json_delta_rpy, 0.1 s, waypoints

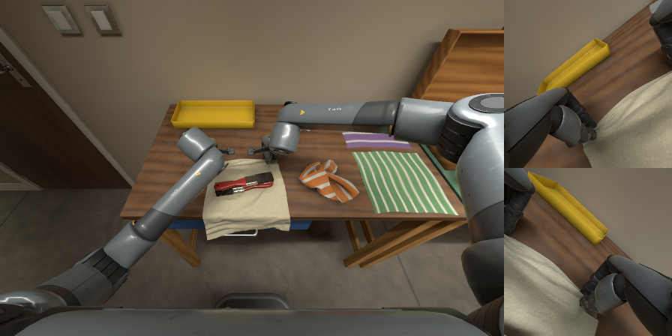R 599 -56 867, 1 0 -100, 99 12 1, 0, tips 16 36 124, 24 48 124, 6 48 125, -13 48 121. L 584 141 867, 0 0 -100, -99 -11 0, 0, tips 16 -35 125, 24 -48 124, 6 -48 125, -13 -48 121. Base. Head 0 52. Camera 122 0 1415, 62 0 -79, 0 -100 0

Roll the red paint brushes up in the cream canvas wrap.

{"right": {"position": {"x": 3.1, "y": -1.0, "z": -3.1}, "rotation": {"roll": -0.1, "pitch": 0.0, "yaw": 0.0}, "thumb": {"thumb_x": 5.4, "thumb_y": 33.0, "thumb_z": -14.6}, "index": {"index_x": -1.0, "index_y": -16.5, "index_z": -7.8}, "middle": {"middle_x": 0.0, "middle_y": -9.6, "middle_z": -5.0}, "ring": {"ring_x": -0.5, "ring_y": -0.1, "ring_z": 0.0}}, "left": {"position": {"x": 3.1, "y": 1.0, "z": -5.1}, "rotation": {"roll": -0.2, "pitch": 0.2, "yaw": 0.0}, "thumb": {"thumb_x": 4.6, "thumb_y": -32.5, "thumb_z": -14.7}, "index": {"index_x": -0.9, "index_y": 16.2, "index_z": -7.7}, "middle": {"middle_x": 0.0, "middle_y": 8.3, "middle_z": -5.0}, "ring": {"ring_x": -0.6, "ring_y": -0.4, "ring_z": 0.0}}, "head": {"pan": 0.1, "tilt": -0.1}}
